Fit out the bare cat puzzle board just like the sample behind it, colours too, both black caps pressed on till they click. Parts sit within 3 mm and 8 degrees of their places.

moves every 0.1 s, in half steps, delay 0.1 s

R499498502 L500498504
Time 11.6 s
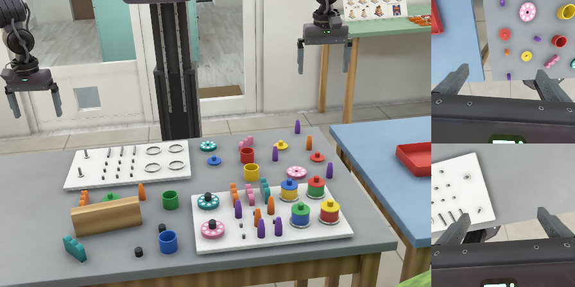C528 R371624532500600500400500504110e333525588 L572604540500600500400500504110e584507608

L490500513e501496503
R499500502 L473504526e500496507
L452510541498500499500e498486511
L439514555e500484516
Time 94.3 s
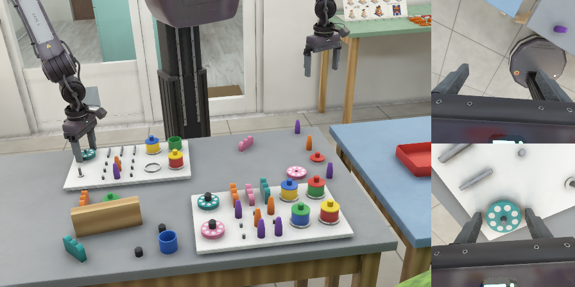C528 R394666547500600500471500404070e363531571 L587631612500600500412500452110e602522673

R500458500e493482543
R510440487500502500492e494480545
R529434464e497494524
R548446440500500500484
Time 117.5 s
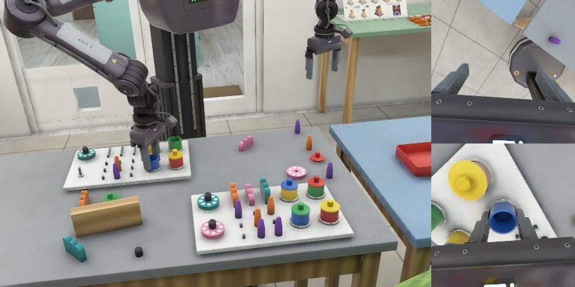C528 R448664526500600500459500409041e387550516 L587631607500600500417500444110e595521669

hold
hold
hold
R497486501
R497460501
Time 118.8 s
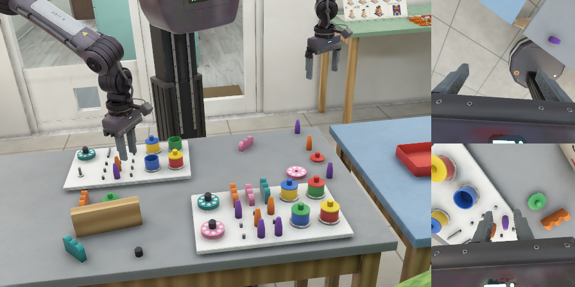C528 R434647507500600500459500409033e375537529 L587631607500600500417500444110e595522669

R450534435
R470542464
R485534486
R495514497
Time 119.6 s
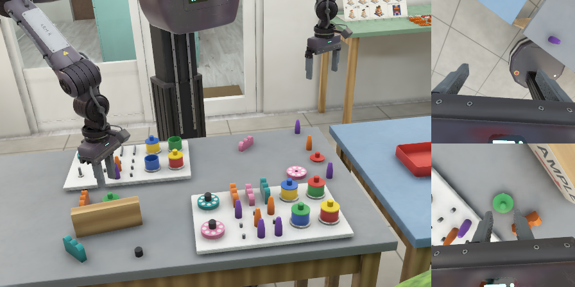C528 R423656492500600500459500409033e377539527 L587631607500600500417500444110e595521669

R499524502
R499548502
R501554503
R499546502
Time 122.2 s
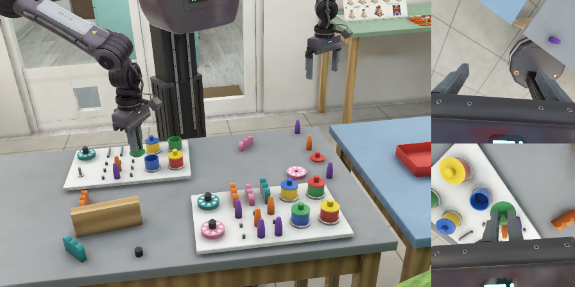C528 R442646518500600500459500409013e378540525 L587631607500600500417500444110e595522669

R517540526
R503526507
R497510505
hold
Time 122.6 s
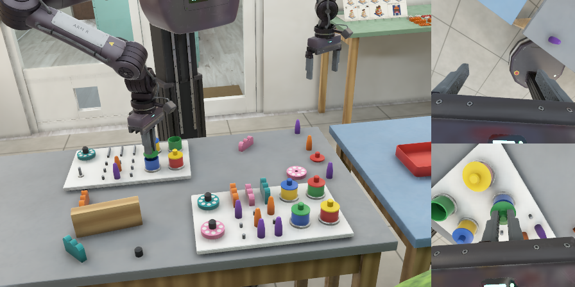C528 R448653526500600500459500409013e384545518 L587631607500600500417500444110e595521669

hold
hold
R500502500
R501506498
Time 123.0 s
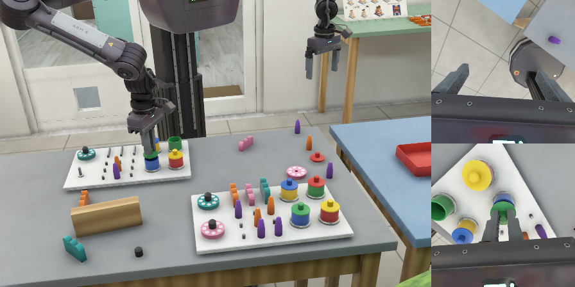C528 R448653526500600500459500409013e384545519 L587631607500600500417500444110e595521669

R500508500
R497508501
R497508501
R499508502
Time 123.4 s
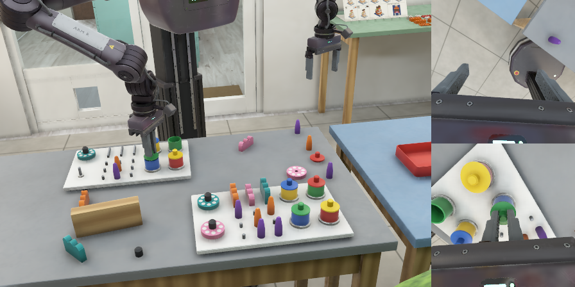C528 R448655525500600500459500409013e384546518 L587631607500600500417500444110e595521669

R499506502
hold
hold
R499500502498500499515
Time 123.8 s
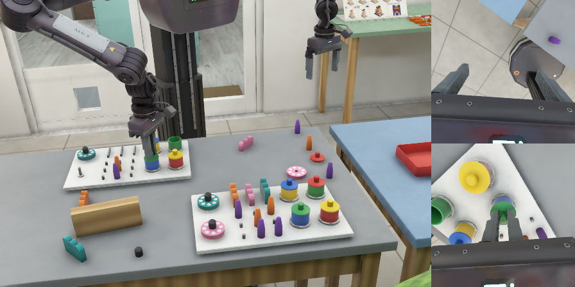C528 R448656525500600500459500409013e385546518 L587631607500600500417500444110e595521669

hold
hold
hold
hold
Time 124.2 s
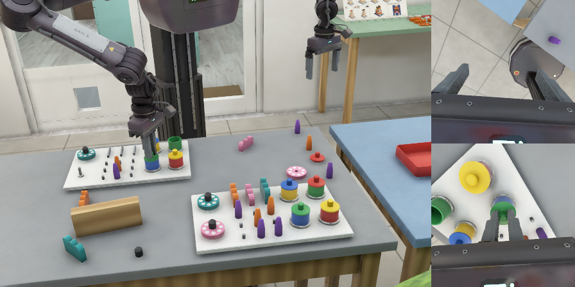C528 R448656526500600500459500409021e384546518 L587631607500600500417500444110e595521669

hold
R499486502
R500462500
R523454497500500500514
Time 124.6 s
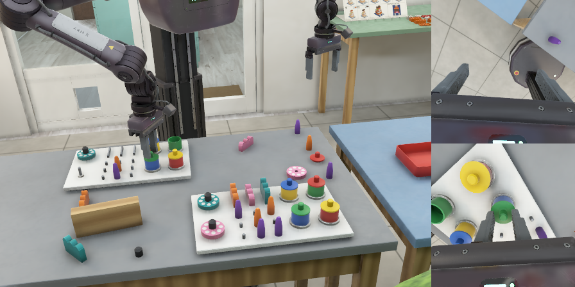C528 R448654526500600500459500409028e384546518 L587631607500600500417500444110e595521669

R561464495
R591476492501500503526
R602486489
R604494490500500500534
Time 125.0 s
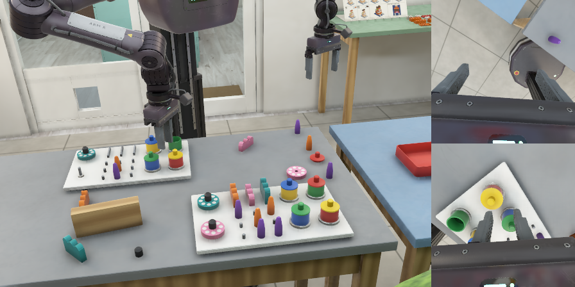C528 R463647524500600500459500409040e393549511 L587631607500600500417500444110e595522669

R602496493
R601496495500500500514e617504456
R601498491e619486462
R602498489e619478473
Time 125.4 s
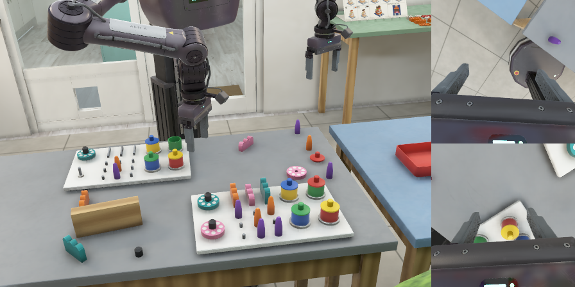C528 R486646522500600500459500409076e417554499 L587631607500600500417500444110e595521669

R601500491e607486485
R600498488e600496497
R598498491e602492505
R601498491e599484510
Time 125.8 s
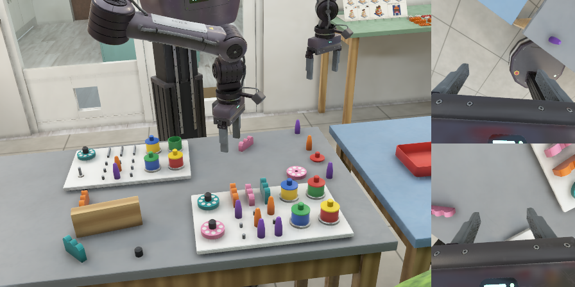C528 R509647519499600500459500409076e442551496 L587631607500600500417500444110e595521669

R599500490e598490519
R599502490
R599506490
R597512490
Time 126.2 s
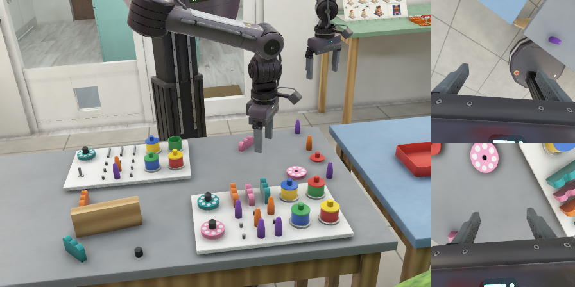C528 R531647517499600500459500409076e463549500 L587631607500600500417500444110e595521669

R594522491
R576530494
R546536497
R518532497
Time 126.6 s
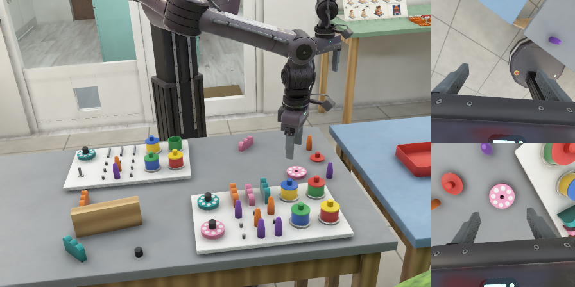C528 R551653515499600501459500409076e482553511 L587631607500600500417500444110e595521669

R504514498
hold
hold
hold
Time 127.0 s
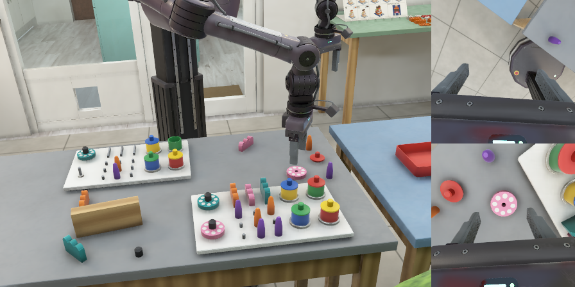C528 R552656515499600500459500409076e485556514 L587631607500600500417500444110e595521669

hold
hold
R495498501
hold
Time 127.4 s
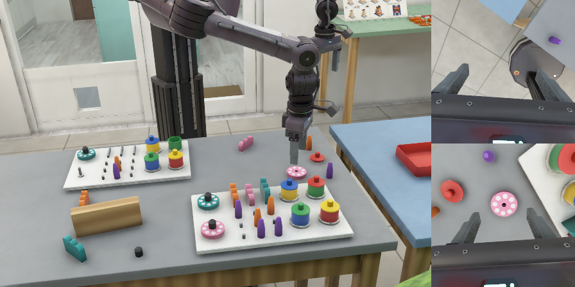C528 R552656515499600500459500409076e485556514 L587631607500600500417500444110e595521669

R496498500
hold
hold
R496516500
R495534501
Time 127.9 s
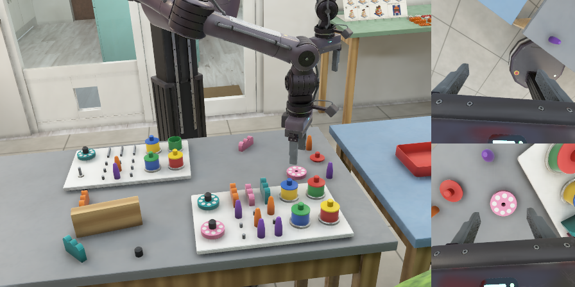C528 R552656515500600500459500409076e485556514 L587631607500600500417500444110e595521669

R496548502
R496552500
R497544501
R497532501
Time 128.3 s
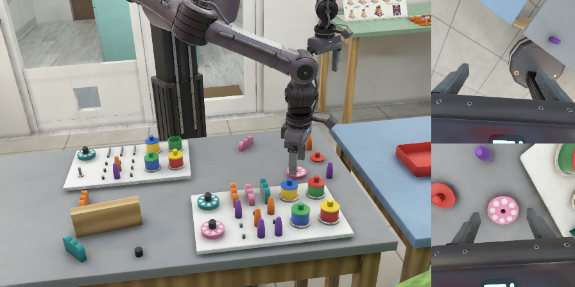C528 R552666515499600500459500409076e487561517 L587631607500600500417500444110e595521669

R497516501
hold
hold
R495498501498500499460
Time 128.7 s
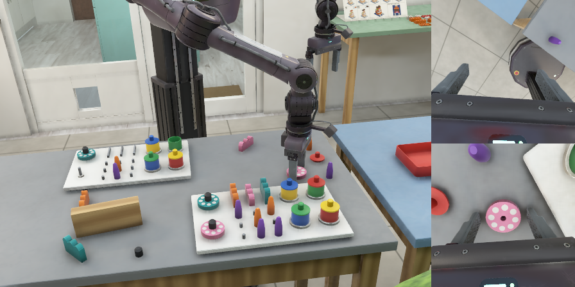C528 R552670515499600500459500409076e488564520 L587631607500600500417500444110e595521669

R495498501498498499460
R497498501501500498460
hold
R497498501500500500500
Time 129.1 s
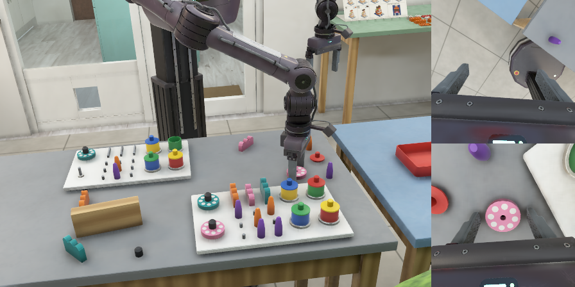C528 R552670515500600500459500409076e487564519 L587631607500600500417500444110e595521669

R496498502500500500460
R496498502500500500460
R497498501500500500490
R497498501500500500490
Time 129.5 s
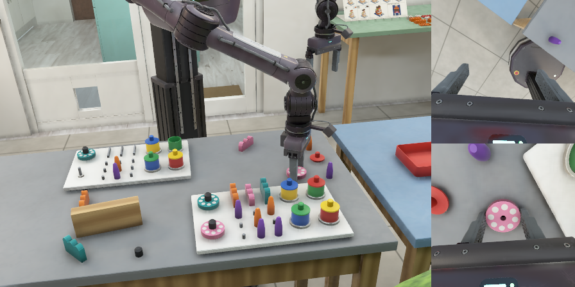C528 R552670515500600500459500409054e487564519 L587631607500600500417500444110e595521669

R497498501500500500490
hold
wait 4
R495470501e494478487
R487442502e486462468
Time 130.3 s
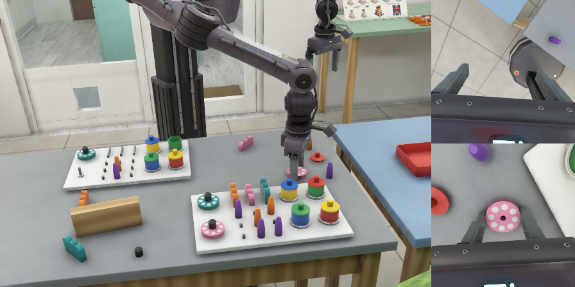C528 R552670515500600500459500409054e487564519 L587631607500600500417500444110e595521669

R465424500
R438422502
R415436502
R397458504500502500500
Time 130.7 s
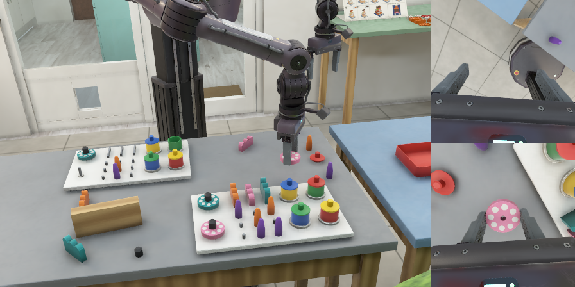C528 R545656515500600500459500409054e478555508 L587631607500600500417500444110e595521669

R390476504e409482457
R386488504e410486467
R386494504e408488475
R386498504502502501500
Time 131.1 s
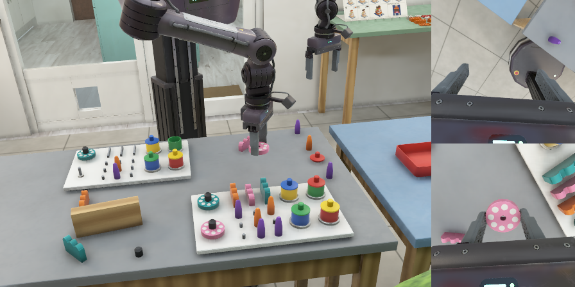C528 R522649516501600499458500409054e457550498 L587631607500600500417500444110e595521669

R387500505
R386502507
R387500505500502500500
R386498504
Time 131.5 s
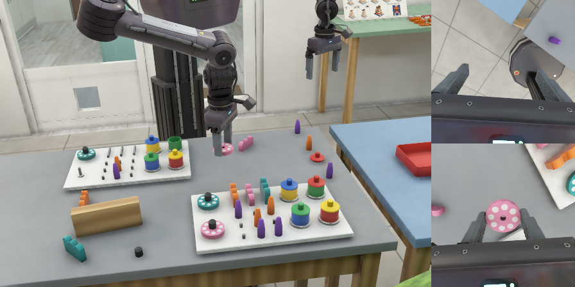C528 R498649516500600500457500410054e434549495 L587631607500600500417500444110e595521669

R389498503
R389500503e395482535
R387500505499502502500
R389500503
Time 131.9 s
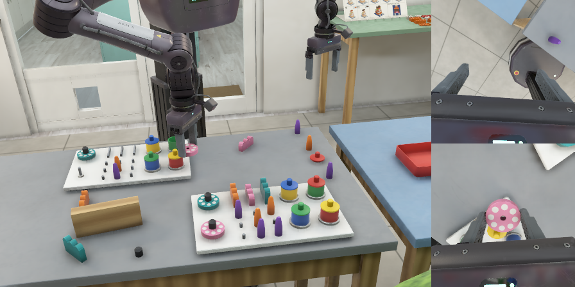C528 R473649517500600500456500410054e409546501 L587631607500600500417500444110e595521669

R387500505502502501500
R387500505
R387500505500502500500
R387500505
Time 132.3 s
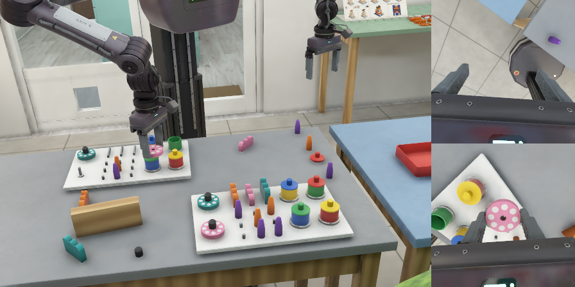C528 R448649518500600500455500411054e384542518 L587631607500600500417500444110e595521669

R389498506e429478618
R390500504
R390502504500502500500
R387504505
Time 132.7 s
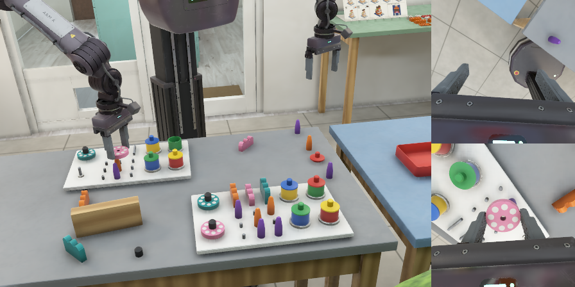C528 R424649519500600500454500411054e368537543 L587631607500600500417500444110e595521669

R389510503
R399518505e491486558
R432532504499502502500e497498521
R467540501e501508487
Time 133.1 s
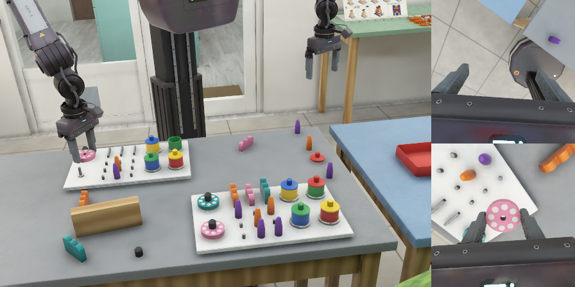C528 R400652520500600500454500411054e364531560 L587631607500600500417500444110e595522669

R487526502
hold
hold
hold
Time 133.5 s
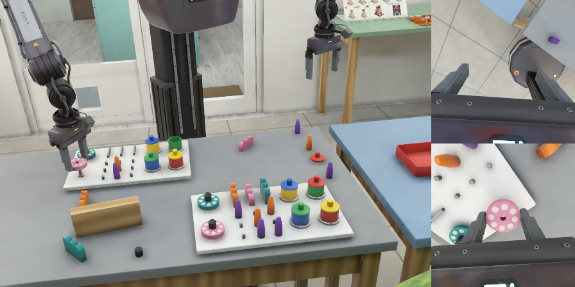C528 R396658519500600500453500412054e364532558 L587631607500600500417500444110e595522669

hold
hold
R502500501
R504500500
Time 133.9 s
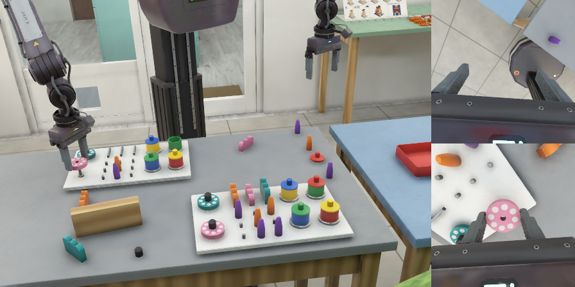C528 R396657520500600500453500412054e364532559 L587631607500600500417500444110e595522669

hold
hold
hold
R499502502
R501504503
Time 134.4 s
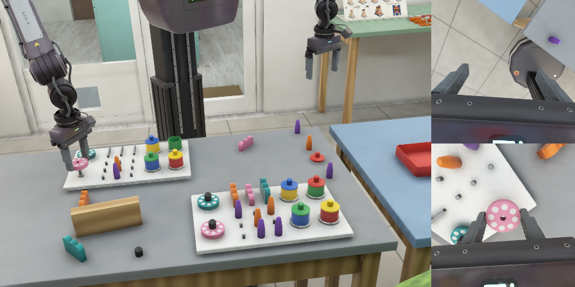C528 R396658519500600500453500412054e364532558 L587631607500600500417500444110e595522669

R501506503
R499508502
R499510502
R499510502
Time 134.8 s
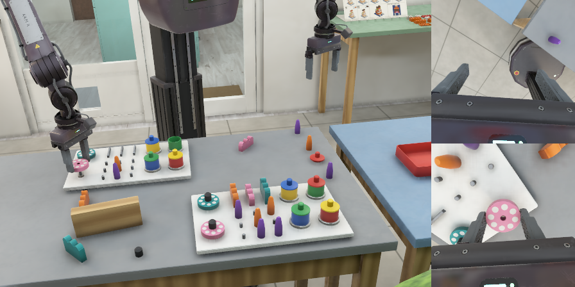C528 R396659520500600500453500412054e364533557 L587631607500600500417500444110e595522669

R499510502
R500508500
R500508500e504498481
R501510503e507496474
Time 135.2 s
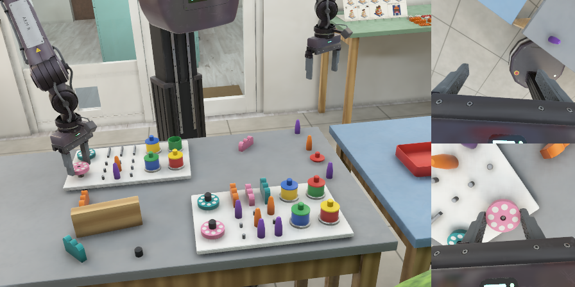C528 R396662519500600500453500412054e365533555 L587631607500600500417500444110e595522669

R501510503e505494480
R499510502e505496480
R499510502e506496478
R499510502e506500483
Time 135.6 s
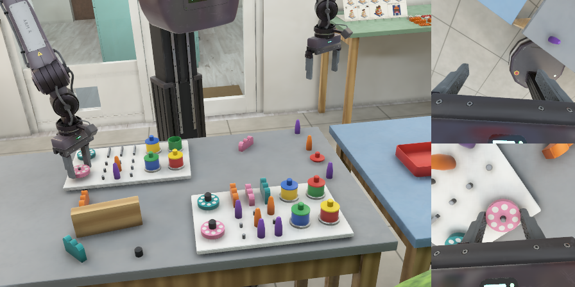C528 R396664520500600500453500412054e366532550 L587631607500600500417500444110e595522669

R499506502e503502490
Re502496492
R499500502
hold
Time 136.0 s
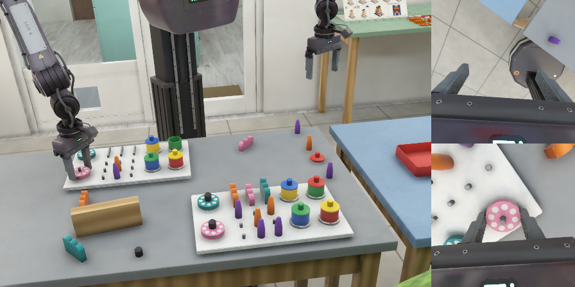C528 R396665520500600500453500412054e367532547 L587630607500600500417500444110e595521669

hold
L499500502
hold
hold
R499500502500500500516
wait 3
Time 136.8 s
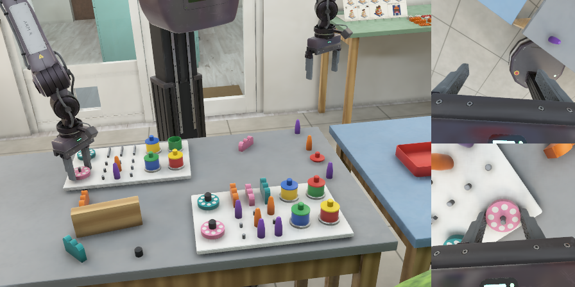C528 R396665520500600500453500412054e367532547 L587631607500600500417500444110e595522669

hold
hold
R502486501e495498516
R502462501e490490540
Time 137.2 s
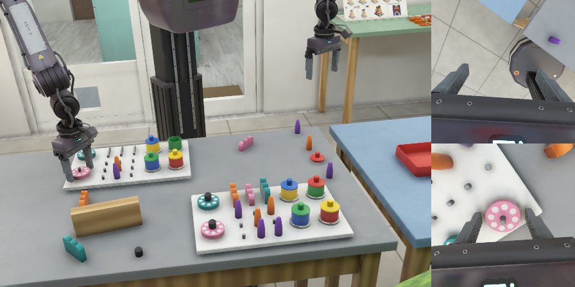C528 R396666520500600500453500412070e367532547 L587631607500600500417500444110e595522669

R506444490498500499493e490484543
R519436472500502500500
R535444449500504500484
R549466429501504498500
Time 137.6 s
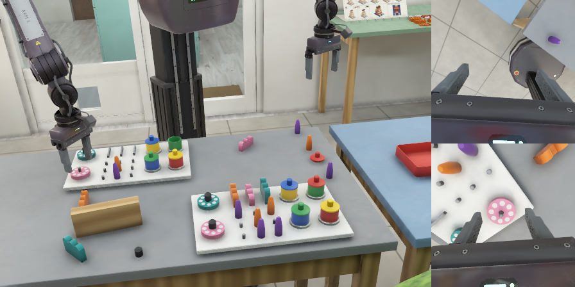C528 R398655517500600499453499412070e365529554 L587631607500600500417500444110e595522669

R556482419501504498490
R555490416500506500500
R555494416500506500492
R556496419500506500500
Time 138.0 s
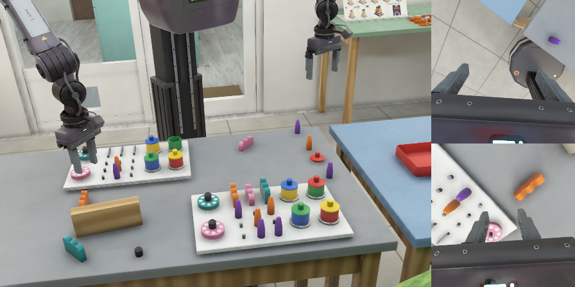C528 R410650499501600500449500414046e369534542 L587631607500600500417500444110e595522669

R557498420500506500500
R558498418499506502500
R557498417499506502500
R556498419500506500500
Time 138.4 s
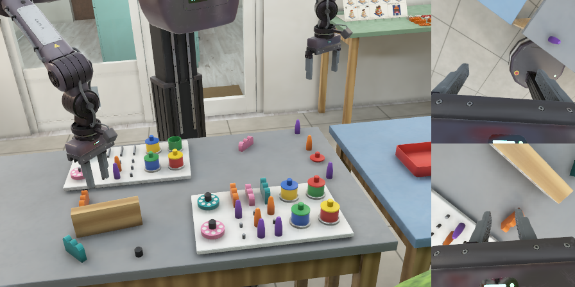C528 R422649481500600500445500416038e378540525 L587631607500600500417500444110e595522669

R556498419500506500500e564516436
R556498419498506499500e573512437
R555498416497506501500
R556500419499506502500
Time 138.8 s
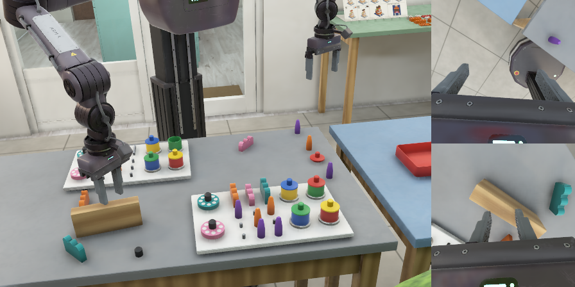C528 R435649462500600500441500419038e392543511 L587631607500600500417500444110e595521669

R555504421500506500500
R553510422498506499500
R541522439
R525530462
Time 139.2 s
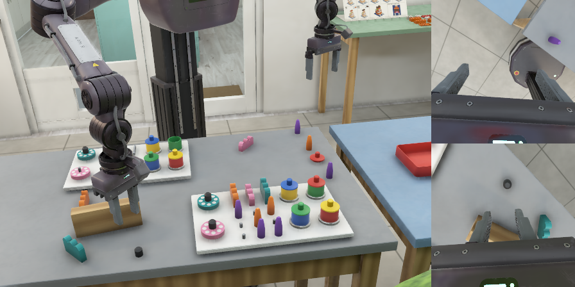C528 R447651444500600500438500422038e412548500 L587631607500600500417500444110e595521669

R510528483499502502500
hold
R499500502498500499500
hold
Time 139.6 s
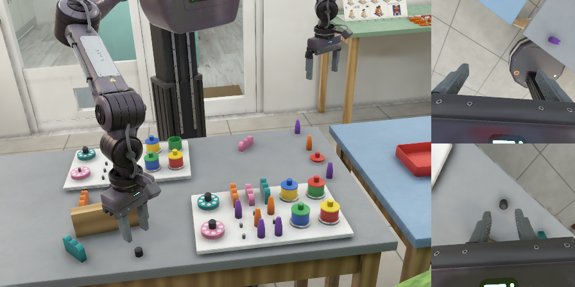C528 R451656438500600500437500422038e422552498 L587631607500600500417500444110e595521669

hold
hold
R499514502
R496532502
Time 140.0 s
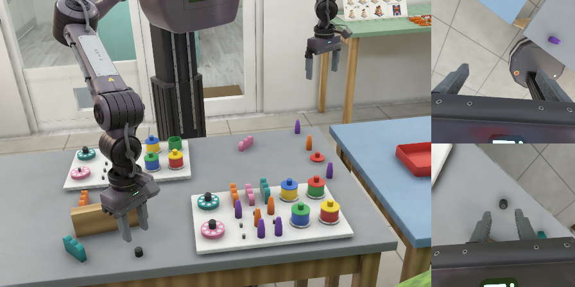C528 R451656438500600500437500422038e422552498 L587631607500600500417500444110e595521669

R498546503
R501550503
R499542502
R499530502
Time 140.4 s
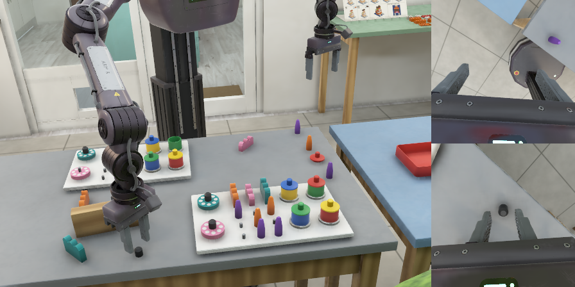C528 R451666438500600500437500422038e427558498 L587631607500600500417500444110e595521669

R499514502e517508499
hold
hold
R498498503500500500462
